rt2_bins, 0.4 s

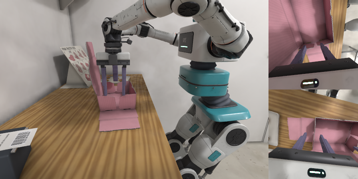R 513 -32 97, 0 0 -100, -6 100 0, 60. L 496 200 86, 2 0 -100, -100 -5 -2, 65. Base. Camera 422 812 290, -2 -95 -30, -100 2 -1

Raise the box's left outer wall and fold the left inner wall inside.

0 128 130 85 128 128 138 197 128 128 128 128 128 128 125 128 128 128
